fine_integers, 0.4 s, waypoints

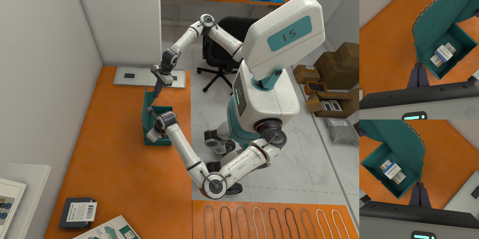R 558 -135 897, 30 19 -93, 58 -82 2, 2. L 557 139 896, 30 -19 -93, -56 -82 -2, 2. Base. Camera 461 603 1793, -4 -54 -84, -100 -1 5
55796,-13535,89673,-28557,-9157,-5343,217,55657,13881,89629,28677,-8928,5352,217,0,0,0

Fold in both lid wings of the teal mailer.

54880,-11972,89523,-30024,-4750,-5841,0,54744,12303,89482,30116,-4491,5962,0,-2,1,-7
